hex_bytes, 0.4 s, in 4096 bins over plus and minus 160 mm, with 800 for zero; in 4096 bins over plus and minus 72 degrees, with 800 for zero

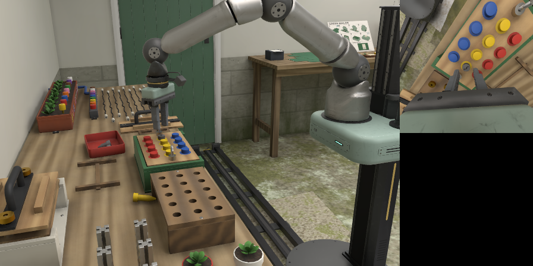R -132 361 1129, 0 100 0, -50 0 -87, 33. Camera 486, -1 33 94, 100 3 0

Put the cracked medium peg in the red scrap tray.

7FC7FA986800800800B3D
